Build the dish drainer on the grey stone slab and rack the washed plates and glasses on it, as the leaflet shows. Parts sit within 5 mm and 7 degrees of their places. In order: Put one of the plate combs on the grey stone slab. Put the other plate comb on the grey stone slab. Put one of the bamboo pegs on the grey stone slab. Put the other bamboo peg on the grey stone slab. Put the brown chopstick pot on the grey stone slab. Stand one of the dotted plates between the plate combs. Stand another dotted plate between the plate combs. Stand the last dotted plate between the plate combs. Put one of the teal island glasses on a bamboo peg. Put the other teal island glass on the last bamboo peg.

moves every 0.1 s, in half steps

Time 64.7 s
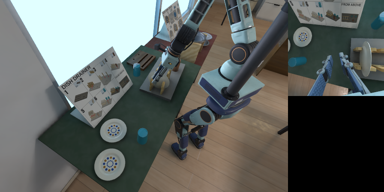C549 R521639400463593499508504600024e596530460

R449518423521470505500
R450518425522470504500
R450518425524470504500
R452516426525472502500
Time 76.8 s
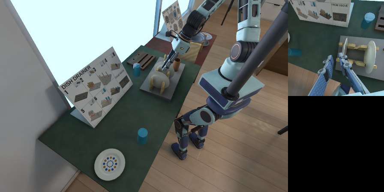C549 R536633420461591489498511599020e627532475

R462518410513466511500e412478454
R464516415513468511500
R465514420514470509500
R465514420516468510500
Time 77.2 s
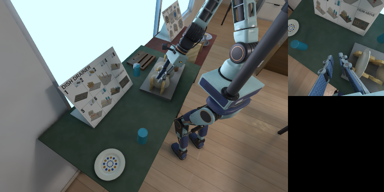C549 R528637400457590489473499596020e608527463

R465514420517468512500
R467514420518468510500e425506448
R465514424516470510500e426518457
R465516424516470510500e429520454
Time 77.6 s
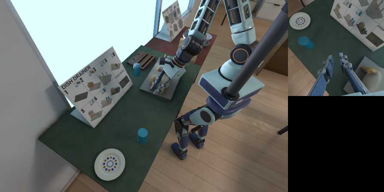C549 R520640383453588491452484586020e591528451

R468514423518470510500e431522448
R467512420519470511500e435526445
R466514422520470509500
R466514422518470509500
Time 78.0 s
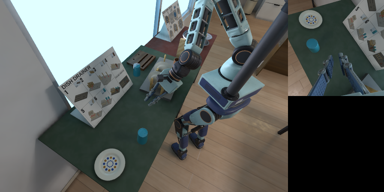C549 R514643367449586492437470572020e576534439

R465514420520470509500
R465514420520472509500
R466516416520470509500
R464516415520472509500
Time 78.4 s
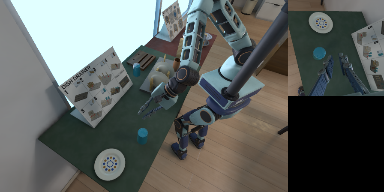C549 R505647347445584494425454547020e565541424

R461516412520472509500
R461522408520472509500
R461528408520474509500
R462536410521474507500e472566418
